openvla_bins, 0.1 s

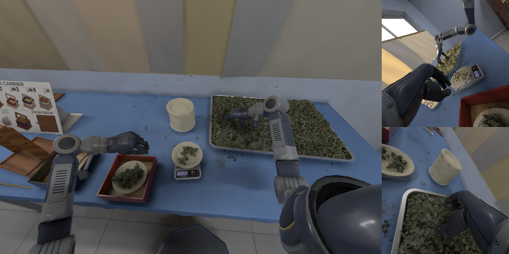R 219 -4 710, -3 60 80, -79 -50 35, 53, tips 15 13 125, 21 81 126, 4 81 125, -12 82 122, -27 84 109. L -197 102 563, 45 40 80, -85 46 25, 4, tips 15 -37 125, 23 -56 126, 6 -56 125, -10 -40 66, -22 -39 60. Base. Head -12 47. Camera 1383, 0 -68 -73

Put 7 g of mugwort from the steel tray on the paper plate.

128 134 134 128 128 128 142 128 128 128 128 128 128 128 128 128 128 128 128 128 128 128 128 128 128 128 128 128 10 128 128 128 128 128 128 128 128 128 128 128 128 128 128 128 128 128 128 128 128
